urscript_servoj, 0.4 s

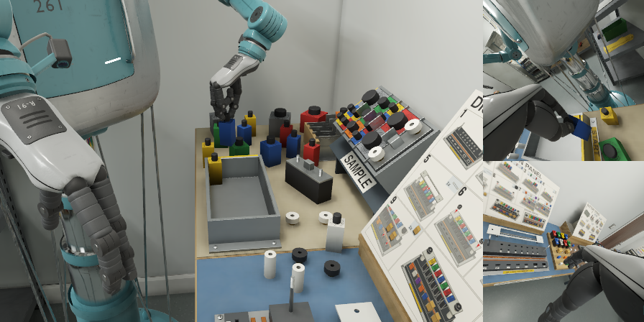R joints 31 26 -17 109 23 -93 23, 508 -253 273, 0 0 -100, 100 0 0, 96, tips 15 -12 123, 21 106 124, 4 106 125. L joints -25 66 -2 126 91 -70 -78, 201 286 162, -1 0 -100, 20 98 0, 1, tips 15 -36 124, 16 -60 125, 7 -45 62. Torso joints 503. Base. Camera 814 -390 512, -57 68 -46, 77 64 -1
servoj([0.5375, 0.4597, -0.2906, 1.9052, 0.3945, -1.6241, 0.3990]) # right
rq_move(0) # right
set_thumb([0.015, -0.012, 0.123]) # right
set_index([0.021, 0.106, 0.124]) # right
set_middle([0.004, 0.106, 0.125]) # right
servoj([-0.4317, 1.1445, -0.0355, 2.1911, 1.5964, -1.2213, -1.3615]) # left
rq_move(252) # left
set_thumb([0.015, -0.036, 0.124]) # left
set_index([0.016, -0.060, 0.125]) # left
set_middle([0.007, -0.045, 0.062]) # left
set_torso([0.503])
set_base([0.000, 0.000, 0.0000])

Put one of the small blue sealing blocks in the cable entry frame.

servoj([-0.4752, 1.0765, -0.0016, 2.2537, 1.4391, -1.0791, -1.0280]) # left
rq_move(255) # left
set_thumb([0.016, -0.050, 0.119]) # left
set_index([0.017, -0.046, 0.120]) # left
set_base([0.000, 0.000, 0.0002])
